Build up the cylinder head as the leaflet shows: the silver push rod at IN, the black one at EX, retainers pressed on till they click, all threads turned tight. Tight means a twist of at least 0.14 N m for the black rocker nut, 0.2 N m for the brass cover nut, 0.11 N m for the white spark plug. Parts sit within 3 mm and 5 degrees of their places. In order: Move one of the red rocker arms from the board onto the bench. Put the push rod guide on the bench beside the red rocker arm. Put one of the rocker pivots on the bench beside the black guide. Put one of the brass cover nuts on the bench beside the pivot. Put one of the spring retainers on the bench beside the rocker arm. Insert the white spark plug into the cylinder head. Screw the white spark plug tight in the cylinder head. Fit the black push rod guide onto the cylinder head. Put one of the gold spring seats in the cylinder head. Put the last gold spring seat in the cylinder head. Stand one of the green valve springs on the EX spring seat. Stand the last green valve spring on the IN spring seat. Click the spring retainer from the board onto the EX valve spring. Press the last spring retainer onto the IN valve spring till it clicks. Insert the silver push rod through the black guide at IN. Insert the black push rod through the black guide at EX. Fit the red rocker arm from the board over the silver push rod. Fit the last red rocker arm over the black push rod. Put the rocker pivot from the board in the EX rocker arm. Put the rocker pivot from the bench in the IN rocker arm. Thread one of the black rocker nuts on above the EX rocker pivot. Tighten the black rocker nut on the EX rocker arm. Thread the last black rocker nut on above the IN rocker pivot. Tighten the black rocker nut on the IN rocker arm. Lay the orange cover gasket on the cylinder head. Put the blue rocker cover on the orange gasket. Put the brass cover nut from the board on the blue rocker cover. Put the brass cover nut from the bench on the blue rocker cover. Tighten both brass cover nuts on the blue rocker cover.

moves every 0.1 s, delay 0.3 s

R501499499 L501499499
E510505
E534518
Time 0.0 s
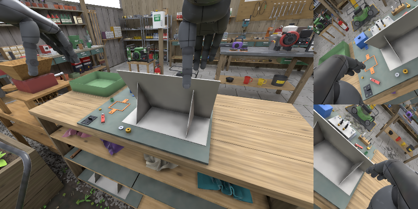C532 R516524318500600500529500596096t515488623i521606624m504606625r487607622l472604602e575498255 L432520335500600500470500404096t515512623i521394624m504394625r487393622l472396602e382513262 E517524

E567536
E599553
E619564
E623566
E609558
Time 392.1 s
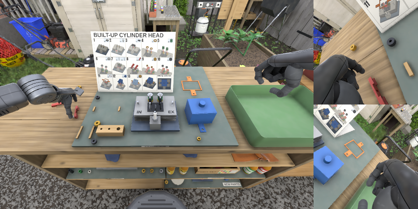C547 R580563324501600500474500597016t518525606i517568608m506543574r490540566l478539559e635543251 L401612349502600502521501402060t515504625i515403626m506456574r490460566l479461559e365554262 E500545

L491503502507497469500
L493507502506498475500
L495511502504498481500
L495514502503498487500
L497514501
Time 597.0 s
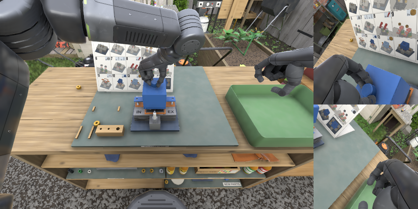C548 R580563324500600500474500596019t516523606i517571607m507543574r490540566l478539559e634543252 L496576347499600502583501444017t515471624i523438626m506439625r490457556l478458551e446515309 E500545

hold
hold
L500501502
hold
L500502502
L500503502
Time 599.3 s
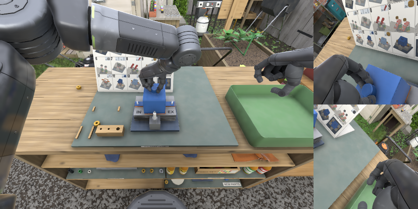C547 R580563324500600500474500596026t517519612i516577616m506543582r490540566l478539559e634544252 L496583347499600502583502444017t515471624i523438626m506439625r490457556l478458551e446518311 E500545

Ri503505499m501527502
hold
Rm500505499
Rm500501500
hold
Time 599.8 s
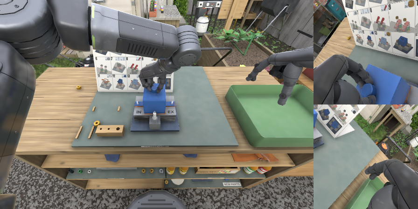C547 R580563324500600500474500596096t516488623i523604625m506604626r490540566l478539559e634544252 L496583347499600502583502444017t515471624i523438626m506439625r490457556l478458551e446518311 E500545

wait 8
Rt499503501i500496501m500496500 L501502502t500486496i499508497m500507497
Lt499500500i500501500m500501500
Lt500501500i500499500m500499500
Lt500501500i500498500m500498500
Lt500501500i500498500m500498500
Lt500502500i500497500m500497500
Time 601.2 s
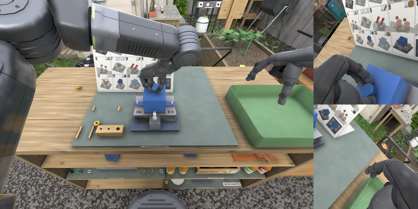C547 R580563324500600500474500596096t515491624i523602625m506603625r490540566l478539559e634544252 L496583347499600502583502444021t515473624i524436626m506437626r490457556l478458551e446518311 E500545

Lt500506500i500494500m500493500r500501504l501502502
Lt500507500l500501502
Lt500506500m500496500r500503504l500501504
Lt500504500r500501505l500501503
R495501501t500506500i500493500m500494500 L500500502r500501505l501502504
R490503500499499500500t500511500i500488500m500489500 L500496502r500500504l501501503
R479506497499496501500t500511500i500488500m500488500 L499489502t500499500l501501504
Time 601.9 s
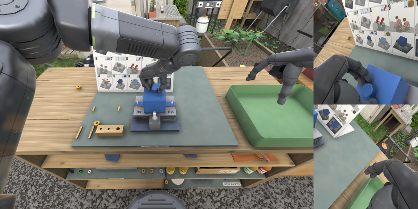C547 R580563324500600500474500596096t515491624i523602625m506603625r490540566l478539559e634544252 L496583347499600502583502444033t515478624i524430626m506429626r490459560l478459553e446518311 E500545

R465509494499493502500t500511500i500488500m500488500 L497480502499501500500t500497500r500500502l500500502
R453512491498491503500t500513500i500488500m500488500 L490476499499505500500l500500502
R445515489498490504500t500513500i500488500m500488500 L479477496500510500500t500498500e469471482
R441516487498490504500t500511500i500490500m500488500 L464482492500515500500
R440517487498489504500t500508500i500495500m500495500e493486513 L451489488499521500500t500499500
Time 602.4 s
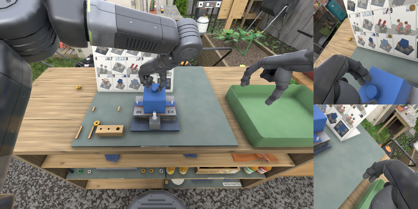C547 R569566321499600499467501594065t515506625i523585625m506587625r490540566l478539559e632541257 L495576346499600501582502442034t515478624i524430626m506429626r490460566l478461559e443514309 E500545

R441516488498489504500t500502500i500497500m500496500e490483517 L444494487499524499500
R441516488498489504500t500503500e485480522 L442496486499525499500
R441517487497490504500t500503499i500497499m500497499 L442496485499525500500
R442517487497490504500t500501500i501500500m500499500 L442496485499526500500
R442517489498489505500 L442495485499526500500e422524438
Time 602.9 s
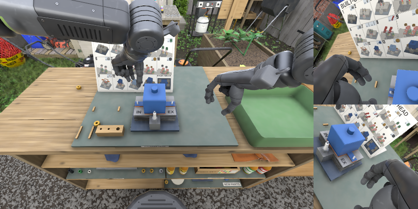C547 R542573314494600495451501587040t515519625i523574625m506575625r490540566l478539559e627533268 L476569341499600501561502421032t515477624i524430626m506429626r490460566l478461560e417510302 E500545

R442516492498489505500t500499500 L441496485499526500500e429533431
R442516498497489504500 L442496485499526500500e438543428
R442516507497489503500 L442497485499525500500e449550427
R443516515497490503500 L445497487499524500500
R443516521497490503500 L451497488499522500500
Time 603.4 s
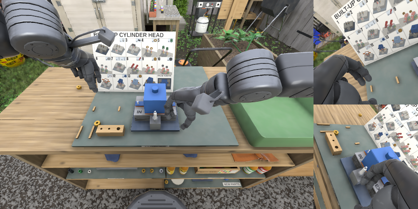C547 R508583307489599488433501575038t515520624i524573625m506573625r490540566l478539559e606526296 L442566331500600501514501401032t515477624i524430626m506429626r490460566l478461560e373527271 E500545

R444516523497489503500e449506527 L464497492499517500500
R444517525497489503500e449508523 L478498495500511500500
R445517525497489502500e449510519 L490499499500506501500
R445517525497490502500 L496500501
R443516526497490503500 L500500502499500500500
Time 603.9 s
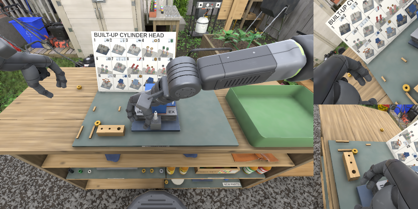C547 R478591314487597480420502560038t515520624i524573625m506573625r490540566l478539559e579533313 L418564324501600500477500403032t515477624i524430626m506429626r490460566l478461560e363544251 E500545

R443517526497490503500
R446517524498490502500
R450518523498491502500e449528498
R460520519498493502500e458524495
R474521515499496501500e472515495
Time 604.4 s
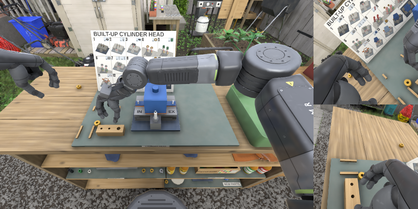C548 R449599324488595471410502543038t515520624i524573625m506573625r490540566l478539559e550551319 L416564323500600500474500403032t515477624i524430626m506429626r490460566l478461560e363545249 E500545

R486518511501498500500e487505497
R494512508e500497499 L502499502
R499507506e506493501
Re507491502
hold
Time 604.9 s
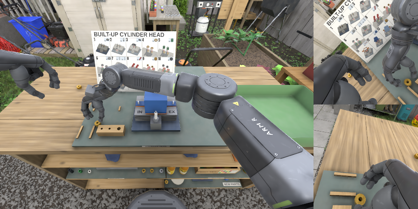C548 R434609330489594468406501534038t515520624i524573625m506573625r490540566l478539559e535563317 L416564323500600500474500403032t515477624i524430626m506429626r490460566l478461560e363545250 E500545

hold
R499505503
R499510503
R499515504
R499516504
R499513504
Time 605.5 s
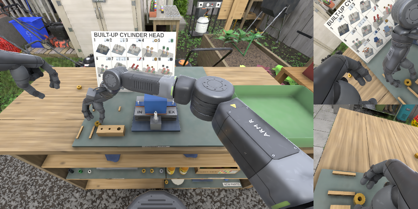C547 R434612330489594468406501534038t515520624i524573625m506573625r490540566l478539559e535565317 L416564323500600500474500403032t515477624i524430626m506429626r490460566l478461560e363545250 E500545

R499509504
hold
hold
Rt500502500i500497500m500498500
Rt500505500i500495500m500496500
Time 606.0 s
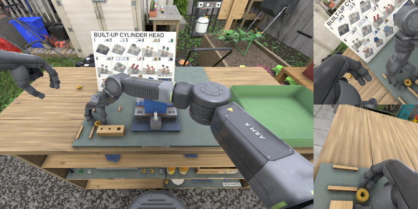C547 R434617330489594468406501535038t515520624i524573625m506573625r490540566l478539559e535568316 L416564323500600500474500403032t515477624i524430626m506429626r490460566l478461560e363545250 E500545

Ri500495500
Rt500504500i500495500m500496500
Rt500503500i500495500m500496500
Rt500503500i499495500m500496500
R499502504t500504500i499495500m500496500
Rt500504500i500495500m500496500
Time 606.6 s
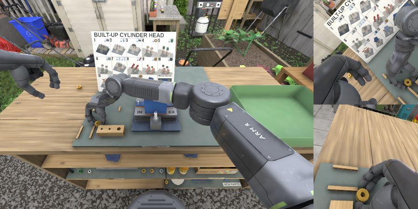C547 R434617330489594468406501535027t515526624i524567625m506569625r490540566l478539559e535568316 L416564323500600500474500403032t515477624i524430626m506429626r490460566l478461560e363545250 E500545

Rt500499500i500499500m500496501
Rm500496501
Rm500495500
Rt500504499i500497499m500499499
Rt501511498i499494499m500498499r500500499l501500499
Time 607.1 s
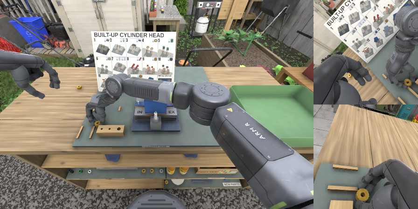C547 R434617330489594468406501535021t515527625i524563626m506564625r490540566l478539559e535568316 L416564323500600500474500403032t515477624i524430626m506429626r490460566l478461560e363545250 E500545

Rt501516496i499492498m500496498r500500497l501500497
Rt501516496m499495498
R499501504i499491497m499494498r500500497l501500497
Rr500500497l501500498
R499500504l500500498
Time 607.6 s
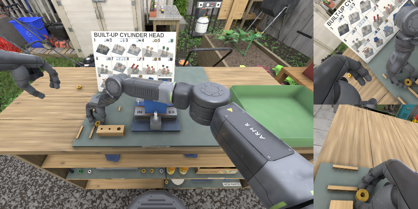C547 R434617330489594468406501535019t515528624i524561626m507562625r490540565l479539558e535568316 L416564323500600500474500403032t515477624i524430626m506429626r490460566l478461560e363545250 E500545

Rt502510498i498494498m500496499r500500497l500500498
Rl500500498
Rr500501497l500501498
Rl500501498
R498497504
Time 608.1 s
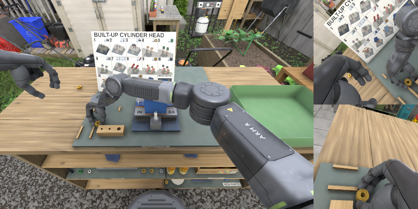C547 R434617330489594468406501535019t514528624i524561626m506562625r490540560l479539554e535568316 L416564323500600500474500403032t515477624i524430626m506429626r490460566l478461560e363545250 E500545

R498492504r499501499l500501499
R499481503e508476505
R500471503e509470506
R503464504500501500500r500501499l500501499e514467505
R509460506499503501500t502512497e519465506
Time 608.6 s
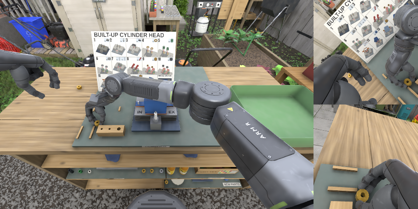C547 R434615330489594468406501535019t515528624i523561626m506562625r490541557l478541552e535565316 L416564323500600500474500403032t515477624i524430626m506429626r490460566l478461560e363545250 E500545

R522463509499508500500t502513497i499493498m500495498r500502499
R536469510500514500500t502515496i499492497
R549474512500518500500i499491497m500494497
R556478513499521500500e563457496
R558480514499522500500e563457489
